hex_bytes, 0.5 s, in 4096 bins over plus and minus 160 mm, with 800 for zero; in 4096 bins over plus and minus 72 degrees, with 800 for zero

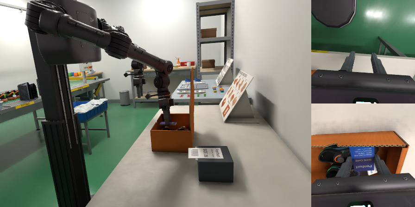R 41 343 1009, 9 98 -20, 21 18 96, 54. L -123 267 1372, -1 100 0, 23 0 97, 40. Base. Camera 1224, -2 23 97, 100 7 0

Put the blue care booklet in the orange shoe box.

82683892D7FA80180458A8057FD7FE800800800A2B800800800
